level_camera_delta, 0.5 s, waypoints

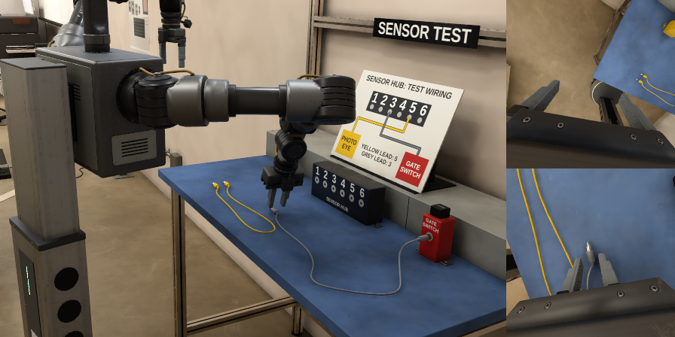R 82 579 1483, -13 94 31, 93 1 37, 30. L -284 244 1983, 0 100 0, 65 0 -76, 110. Base. Camera 1478, 1 31 95, 100 -2 0

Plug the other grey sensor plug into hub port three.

R496524507500500500500 L499499499 B500500500
